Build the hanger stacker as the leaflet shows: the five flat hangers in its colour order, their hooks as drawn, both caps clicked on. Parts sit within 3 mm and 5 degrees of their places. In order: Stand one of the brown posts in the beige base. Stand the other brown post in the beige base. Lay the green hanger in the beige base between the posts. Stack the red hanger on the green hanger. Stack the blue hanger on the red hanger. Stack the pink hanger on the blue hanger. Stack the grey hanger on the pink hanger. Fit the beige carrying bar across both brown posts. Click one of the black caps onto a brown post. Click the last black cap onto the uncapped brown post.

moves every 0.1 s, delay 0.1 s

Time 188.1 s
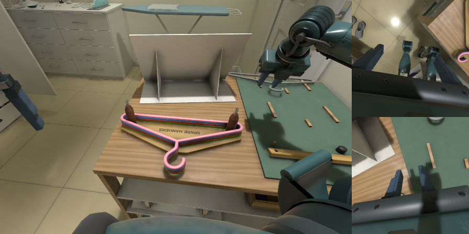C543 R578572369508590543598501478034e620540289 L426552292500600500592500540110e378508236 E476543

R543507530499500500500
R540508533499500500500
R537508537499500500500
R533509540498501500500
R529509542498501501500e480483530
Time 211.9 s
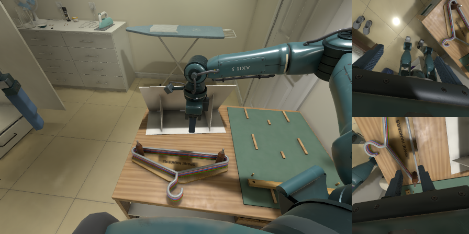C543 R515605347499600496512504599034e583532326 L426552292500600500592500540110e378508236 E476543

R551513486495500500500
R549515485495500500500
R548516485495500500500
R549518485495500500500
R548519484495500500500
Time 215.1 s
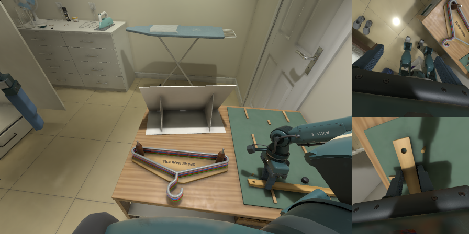C543 R585654319496596471512530595028e616544296 L426552292500600500592500540110e378508236 E476543

hold
R500499500
R500490500
R499480500
R496472501
R492467503
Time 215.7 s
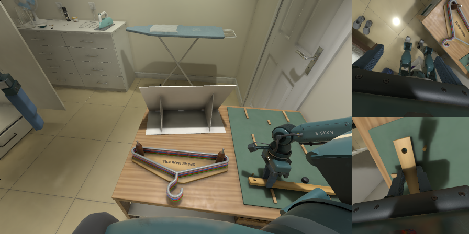C543 R585650319496596471512529595027e618543292 L426552292500600500592500540110e378508236 E476543

R486461506502499499500
R479458508503499499500
R469461510503499500500
R461468511503499500500
R454479512504499499500
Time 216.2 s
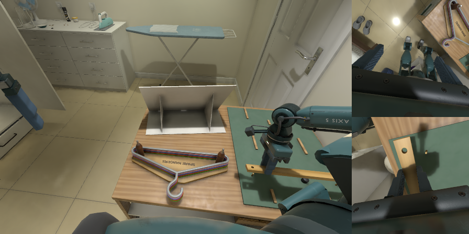C543 R576630323497597475511525596027e621541286 L426552292500600500592500540110e378508236 E476543

R450488512504500499500
R448493512503500500500
R448496511503499500500
R447498510504499500500
R447499510504499500500
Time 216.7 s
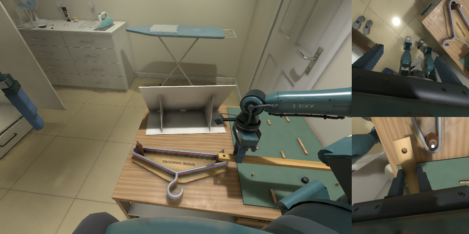C543 R549623329498598481510519598027e612542303 L426552292500600500592500540110e378508236 E476543

R447500510504499500500
R448500510504499499500e460501534
R448500509504500499500e455500532
R447500510504500500500
R447500510504499500500
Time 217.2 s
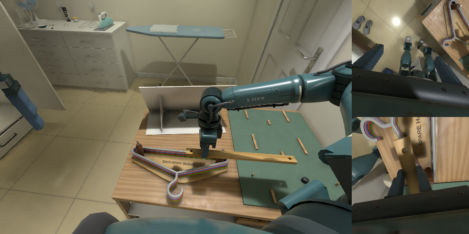C543 R521623333499599488510512599027e591544322 L426552292500600500592500540110e378508236 E476543

R448500509504499500500
R448500509504499500500
R447500509504499499500
R447500509504499499500
R448500509504500500500
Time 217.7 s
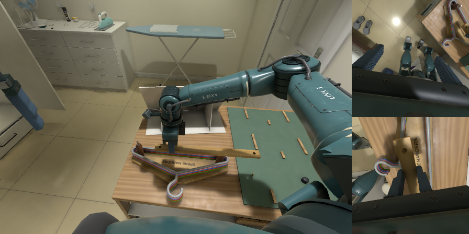C543 R492623338500600495508505600027e564547332 L426552292500600500592500540110e378508236 E476543

R453499509504500500500e453499502
R461499508503499500500
R477499505
R493500501501500500500
hold
